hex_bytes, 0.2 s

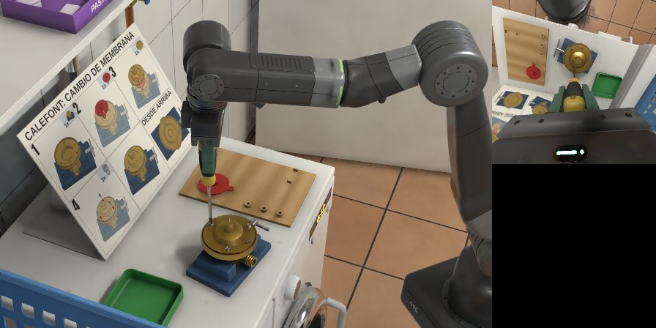R -51 906 1046, 0 100 -1, -7 -1 -100, 31. Camera 1152, 1 66 75, 100 -1 0

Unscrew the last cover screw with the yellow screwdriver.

7FE8088258037FFABFCC0
